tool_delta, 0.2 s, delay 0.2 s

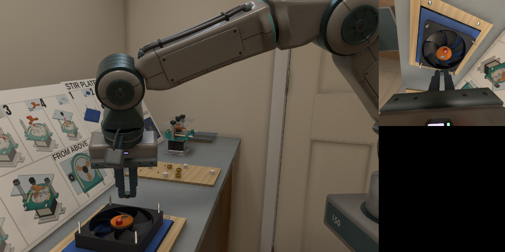R -113 249 542, -4 94 33, -99 0 -14, 10. Base. Camera 341, 0 22 98, 100 -2 0

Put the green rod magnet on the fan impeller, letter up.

R524505503499500499490
